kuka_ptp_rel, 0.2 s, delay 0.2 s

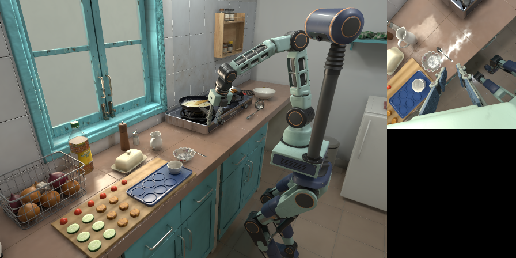R joints 12 10 61 112 -32 62 -86, 402 230 240, 32 -15 -94, -50 -87 -3, 30. Torso joints 320. Base. Camera -195 1278 750, 51 -75 -42, -83 -57 0

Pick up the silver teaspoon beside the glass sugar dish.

PTP_REL {A1 3.38, A2 0.68, A3 -0.43, A4 2.05, A5 -1.14, A6 -6.10, A7 -9.66}
